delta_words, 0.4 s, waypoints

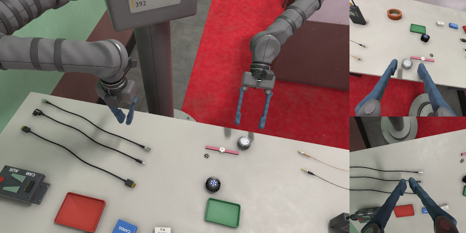R -170 675 473, 0 100 0, 97 0 -24, 8. L 235 738 496, -17 67 -72, -97 0 23, 62. Camera 820, -2 82 58, 100 2 0

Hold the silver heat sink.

R open 1 L left 10 down 63 near 39 tipaway 1 cw 1
